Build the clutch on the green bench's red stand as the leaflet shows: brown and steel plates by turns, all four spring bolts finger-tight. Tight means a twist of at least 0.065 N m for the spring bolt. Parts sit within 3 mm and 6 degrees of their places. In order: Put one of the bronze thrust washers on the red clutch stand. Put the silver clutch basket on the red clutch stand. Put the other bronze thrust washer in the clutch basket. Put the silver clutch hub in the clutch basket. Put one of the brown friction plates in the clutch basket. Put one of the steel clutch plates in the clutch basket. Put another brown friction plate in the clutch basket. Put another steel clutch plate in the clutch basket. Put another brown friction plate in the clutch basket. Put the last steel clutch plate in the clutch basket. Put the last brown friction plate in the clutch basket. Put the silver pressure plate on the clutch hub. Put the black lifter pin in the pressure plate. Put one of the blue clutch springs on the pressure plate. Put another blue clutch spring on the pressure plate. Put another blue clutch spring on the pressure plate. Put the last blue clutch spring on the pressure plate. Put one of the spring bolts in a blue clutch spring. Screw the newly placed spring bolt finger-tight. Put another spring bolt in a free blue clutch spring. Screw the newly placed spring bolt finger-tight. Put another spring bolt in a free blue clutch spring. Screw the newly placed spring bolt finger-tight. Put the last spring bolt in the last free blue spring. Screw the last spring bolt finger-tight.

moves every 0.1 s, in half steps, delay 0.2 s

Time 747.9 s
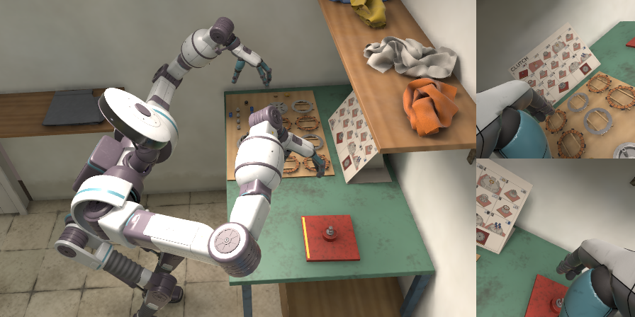C544 R541771519501600500599499483119t521486652i530630654m506630655e487738413 L501763645501600500401501517119t521514652i530370654m506370654e401786689

hold
B501498497
B504494489
B508488477
B512481465
B515474455
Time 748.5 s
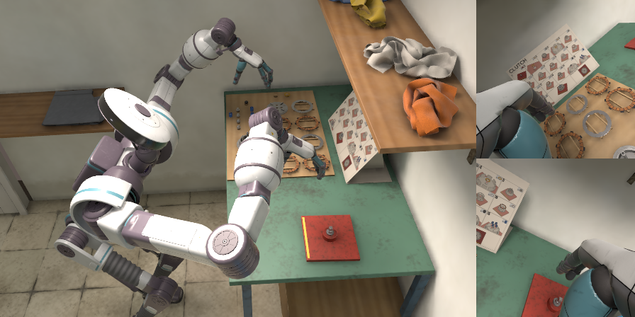C544 R542771515501600499598499481119t521486652i530630654m506630655e486738411 L503764642501600499402501519119t521514652i530370654m506370654e404786688

B517469446
B519466439
B521463434
B522462431
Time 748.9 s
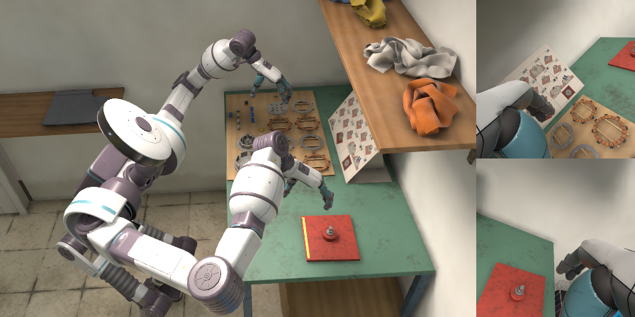C544 R543771479501600499595499468119t521486652i530630654m506630655e476738387 L523764610501600499405501532119t521514652i530370654m506370654e427786672

B522461431
B521462432
B520464436
B518467441
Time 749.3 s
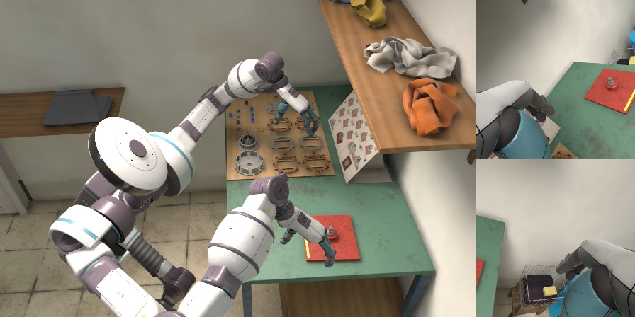C544 R538772429501600500587499451119t521486652i530630654m506630655e453738352 L542764561500600500413500550119t521514652i530370654m506370654e460786641

B516472449
B514477458
B511483469
B507490481
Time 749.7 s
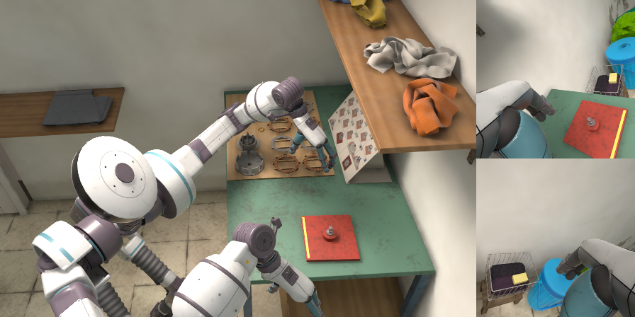C544 R524771388501600500578499437119t521486652i530630654m506630655e428738325 L551763518500600500422500563119t521514652i530370654m506370654e484786609

hold
hold
hold
hold
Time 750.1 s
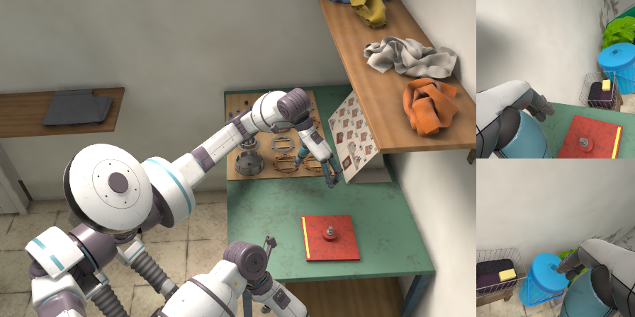C544 R520771377501600500575499434119t521486652i530630654m506630655e417738316 L552763505500600500425500566119t521514652i530370654m506370654e491786596

hold
hold
hold
hold
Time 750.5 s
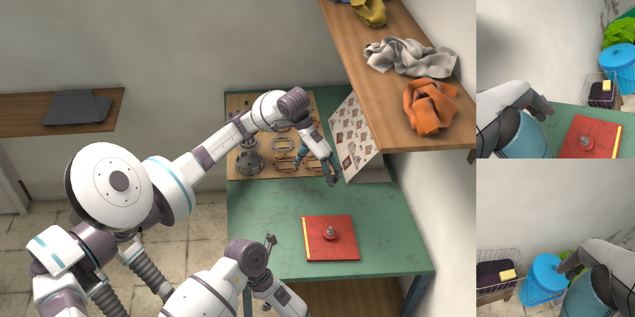C544 R520771378501600499575499434119t521486652i530630654m506630655e418738317 L552763506500600499425501566119t521514652i530370654m506370654e491786597

hold
hold
hold
R500496500e501506498 L500496500
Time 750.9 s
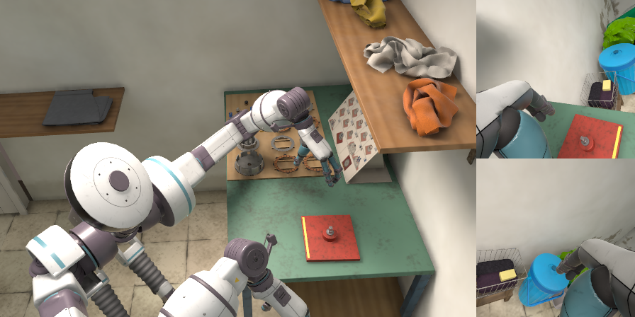C544 R520771378501600499575499434119t521486652i530630654m506630655e418738316 L552763506500600499425501566119t521514652i530370654m506370654e491786596

R499486502e509518500 L499488502e507498495
R499474502e512522502 L499476502e512494490
R500464500e513514505 L500464500e513484489
R500454500e511500508 L499454497e511468492
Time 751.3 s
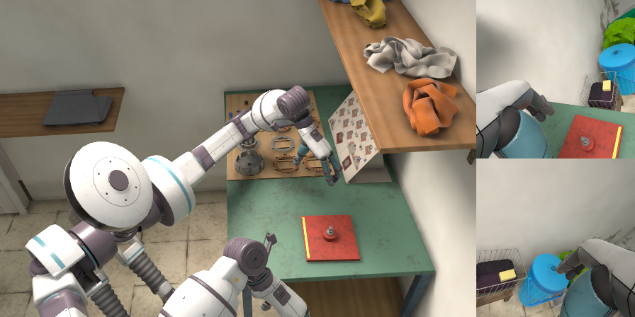C544 R520769378501600499575499434119t521486652i530630654m506630655e419739316 L552762507500600499425501566119t521514652i530370654m506370654e491786596

R500446500498500499500e511494508 L498448499500500500500e512462490
R500442500e512488511 L500442500e514458491
R500444500e508482511 L500444500e511456492
R500450500e506478510 L500448500e507456495
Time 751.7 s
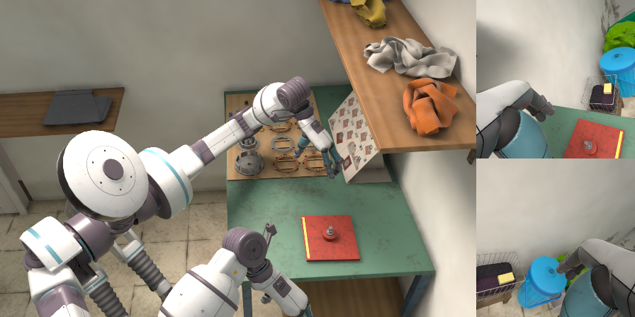C544 R520759378501600499575498434119t521486652i530630654m506630655e421740318 L552752507501600499425501566119t521514652i530370654m506370654e494781594

R500452500e504476509 L500452500e506460497
R500456500e504476509 L500456500e505462496
R500454500e504476509 L500454500e505460496
R502450501e504472509 L500452500e505458496
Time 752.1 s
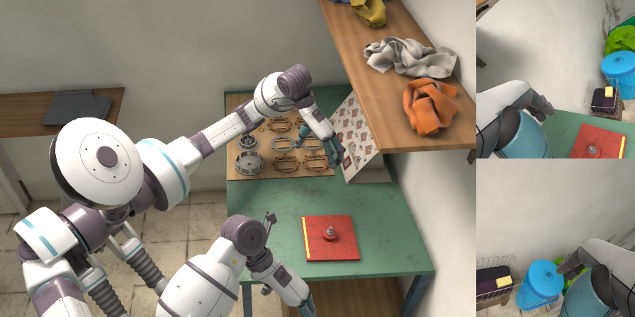C544 R520748378501600499575499434119t521486652i530630654m506630655e422736320 L552741507501600499425501566119t521514652i530370654m506370654e496771593

R500452500e504472509 L500452500e504458497
R500454500e503474508 L500454500e504460497
R500456500e503474508 L500454500e504460497
R500454500e503474511 L500454500e504460497
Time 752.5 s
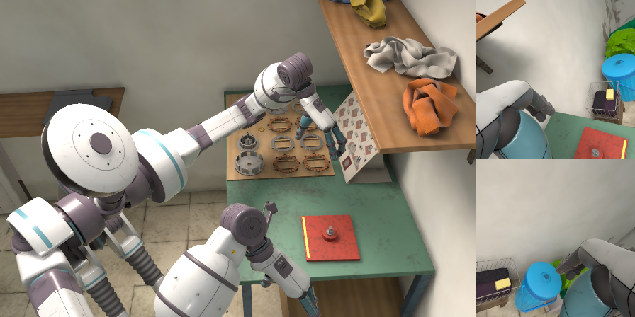C544 R520739378501600499575499434119t521486652i530630654m506630655e423731322 L552731507501600499425501566119t521514652i530370654m506370654e497763592

R500454500e503474511 L500454500498500499500e502460496
R500456500e501474512 L500454500e501460498
R500458500e501476512 L500456500e502460496
R500458500e502480514 L501458498e503460495
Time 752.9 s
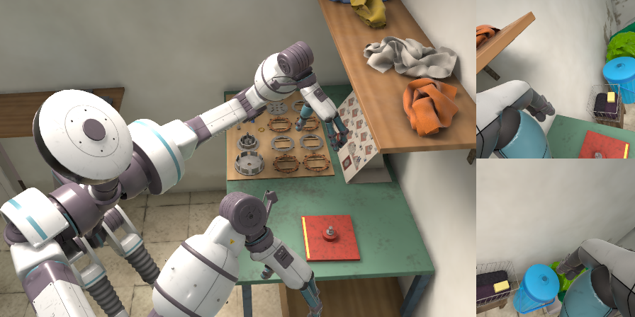C544 R520729378501600499575499434119t521486652i530630654m506630655e424725324 L552722507501600498425502566119t521514652i530370654m506370654e498755591

R502466501e501484516 L501464498e500464496
R502478501e499494515 L503476499502500501500e497472496
R501492498e504512514 Le501488494
R501504498502500501500e507522508 L501500498
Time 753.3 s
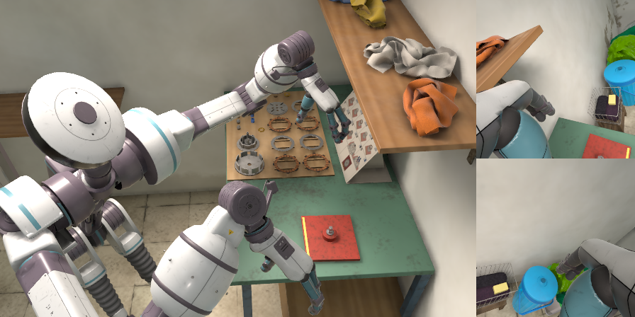C544 R520721378501600499575499434119t521486652i530630654m506630655e424721327 L552713506501600499425501566119t521514652i530370654m506370654e498745590

Re505516503 L501502498
hold
hold
hold
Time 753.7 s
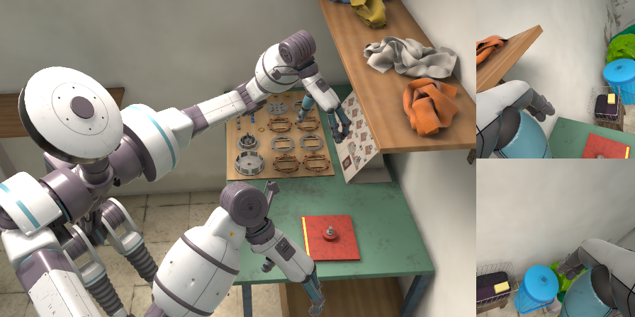C544 R520722378500600500575500434119t521486652i530630654m506630655e425724328 L552714506500600499425501566119t521514652i530370654m506370654e498746590

Lm500501500
Li498500500m500515501
Li495500500m500553484
Li493500499m502570455
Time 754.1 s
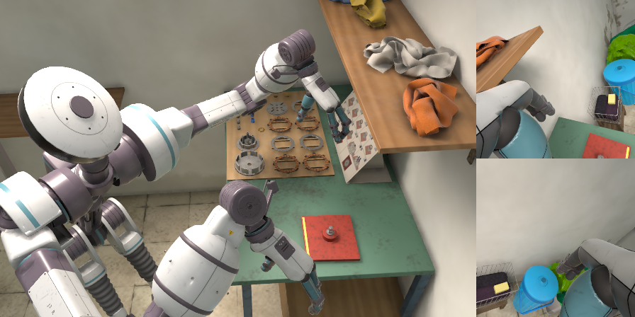C544 R520721378501600500575499434119t521486652i530630654m506630655e425724328 L552714506500600499425501566119t521514652i530370654m506371654e498745590

Li494500499m503555446
Lm502523460
R500500500
Lm500502492
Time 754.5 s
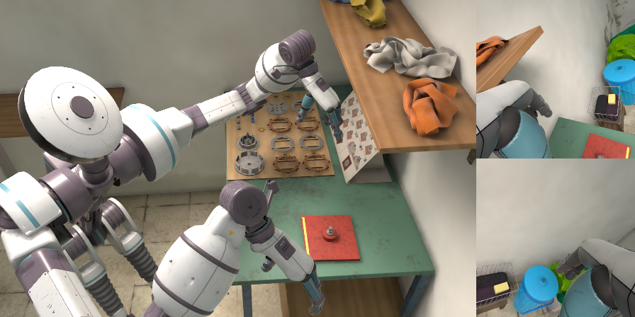C544 R520721378501600500575499434119t521486652i530630654m506630655e425723328 L552714506500600499425501566086t521514652i523371653m508443607e498745590

Lm500500494
hold
hold
hold
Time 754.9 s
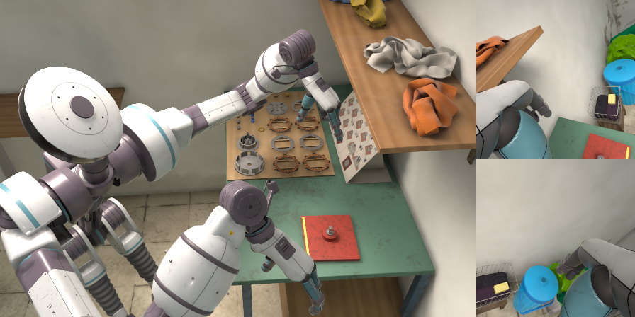C544 R520721378501600500575499434119t521486652i530630654m506630655e425724328 L552714506500600499425501566085t521514652i522371653m508446594e498745590

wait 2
L497506510t500499500i499508502
L493514521t500495501i500512502
L488526536500496500500t500492501i500514501e476538508
L482536552500490500500t500490501i500512500e455540521
L477548569502480501500t500490500i500510500e435544534
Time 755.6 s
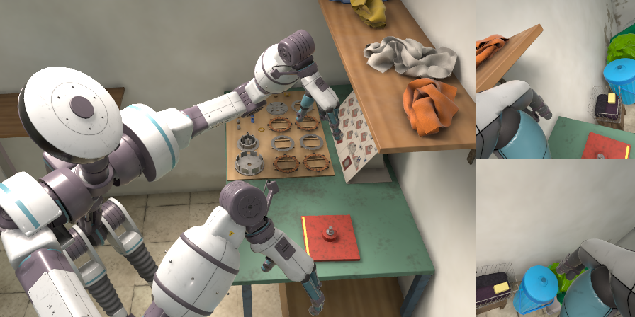C544 R520721378501600500575499434119t521486652i530630654m506630655e425724328 L551715508501600499425501566080t522512652i521378654m508445593e497748589

L472554583502470501500t500490500i500510499e417546542
L470560588502464501500t499490500i500511493e408550542
L470558588500462500500t499489500i501511488e414558527
L472556583500462500500t500490497i502510484
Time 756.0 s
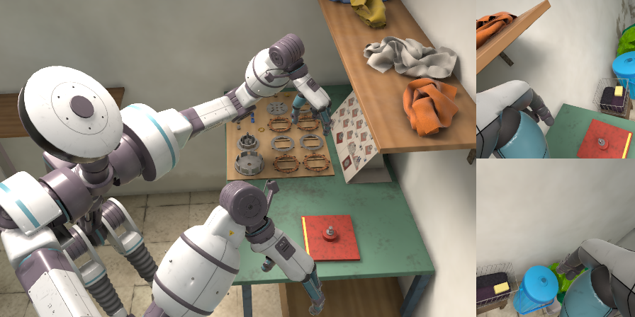C544 R520721378501600500575499434119t521486652i530630654m506630655e425724328 L547724521500600499417501556060t522499653i522393654m508445593e485757595

L475554577502462501500t501489491i502506490
L475554573502460501500t503489484i502503493e419534516
L476552571502460501500t503490483i501502497e401510534
L474548570503460499500t501496490e389492543
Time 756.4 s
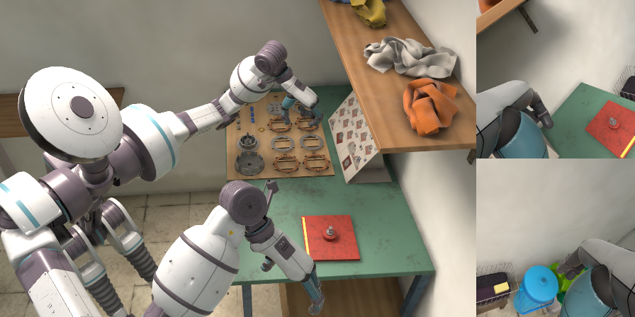C544 R520721378501600500575499434119t521486652i530630654m506630655e425724328 L542736538501600498405501532039t522486650i524407638m508445593e468770599

L474546570503462499500t500496495e387482542
L476546567502462501500t499498501i500502499m500501499e388474541
L479546566500462500500t500501500i500501500m500501500e391466535
L480546564501460498500t500502501e400470527
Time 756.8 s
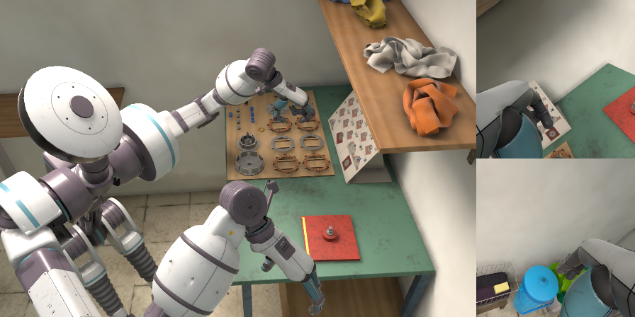C544 R520721378501600500575499434119t521486652i530630654m506630655e425724328 L537746553501600499400501504029t524476634i525409635m508445593e447771606

L479544566503460499500t500498499i500503499m500500499e418488514
L478542563503462499500t500499498i500499500m500499500e436506501
L478544563500462500500t500499499i500501500e445516494
L479546561500462500500t500499499i499498501m500500501e443506497
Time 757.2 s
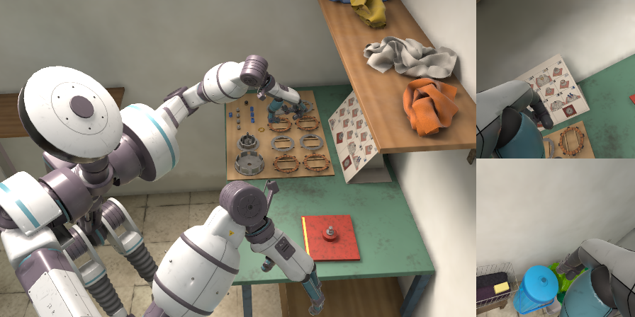C544 R520721378501600500575499434119t521486652i530630654m506630655e425723328 L533755566501600499403500476027t524476635i525410635m508446593e427766612

L479546561500460500500e435480507
L478544563503460499500i500499500e440476507
L478542563503462499500e451496499
L478544563502462501500e463512492
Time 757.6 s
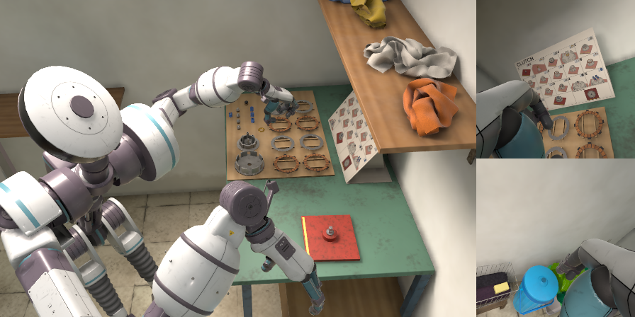C544 R520721378501600500575499434119t521486652i530630654m506630655e425723328 L528765579500600499413500451026t524474633i525410635m508446593e415766612

L480546564500462500500e470514489
L479546566502460501500
L477548565502460501500
L476546567502462501500
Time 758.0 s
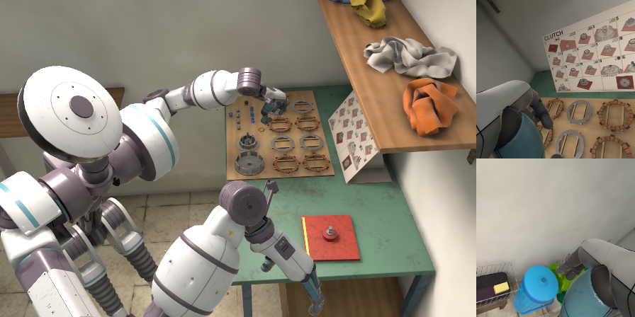C544 R520721378501600500575499434119t521486652i530630654m506630655e425723328 L524773592501600499429500429026t524474633i525409635m508446593e406767611

L477548569502462501500
L478550572502462501500
L476552571503460499500e483514489
L474556575503460499500e481516488
